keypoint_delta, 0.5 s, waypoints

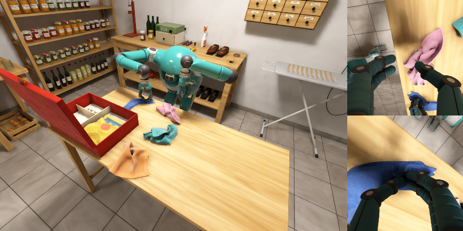R -173 692 1031, 0 100 1, 99 0 12, 4, tips 0 -11 145, 12 10 147, -12 10 147. L 90 575 909, 0 100 1, -65 1 -76, 35, tips 0 27 145, 12 -25 147, -12 -26 147. Base. Camera 714, 3 63 78, 100 -5 0

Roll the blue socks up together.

R503503501495500500504500501t500499500i500500500m500501500 L500500500503500503497500496t500500500i500500500m500500500 B500500500
